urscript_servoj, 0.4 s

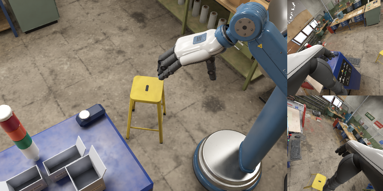R joints 131 22 -94 94 -87 87 -109, 695 22 1868, 0 0 -100, 100 0 0, 136, tips 21 -15 175, 30 148 177, 6 149 178, -18 150 173, -40 147 146. L joints 19 105 22 107 104 -89 22, 520 556 1878, 0 0 -100, -100 0 0, 136, tips 21 15 175, 30 -148 177, 6 -149 178, -18 -150 173, -40 -147 146. Torso joints 841. Camera 533 1193 2577, 13 -58 -80, -98 -21 0
servoj([2.2810, 0.3922, -1.6469, 1.6329, -1.5172, 1.5139, -1.9035]) # right
rq_move(0) # right
set_thumb([0.021, -0.015, 0.175]) # right
set_index([0.030, 0.148, 0.177]) # right
set_middle([0.006, 0.149, 0.178]) # right
set_ring([-0.018, 0.150, 0.173]) # right
set_little([-0.040, 0.147, 0.146]) # right
servoj([0.3308, 1.8327, 0.3847, 1.8652, 1.8232, -1.5516, 0.3826]) # left
rq_move(0) # left
set_thumb([0.021, 0.015, 0.175]) # left
set_index([0.030, -0.148, 0.177]) # left
set_middle([0.006, -0.149, 0.178]) # left
set_ring([-0.018, -0.150, 0.173]) # left
set_little([-0.040, -0.147, 0.146]) # left
set_torso([0.841])

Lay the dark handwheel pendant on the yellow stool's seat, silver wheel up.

servoj([2.2808, 0.3874, -1.6472, 1.6287, -1.5165, 1.5155, -1.9041]) # right
servoj([0.3705, 1.7393, 0.3694, 1.8582, 1.7915, -1.5544, 0.3341]) # left
rq_move(9) # left
set_thumb([0.021, 0.008, 0.176]) # left
set_index([0.030, -0.141, 0.178]) # left
set_middle([0.006, -0.142, 0.178]) # left
set_ring([-0.018, -0.143, 0.173]) # left
set_little([-0.040, -0.142, 0.149]) # left
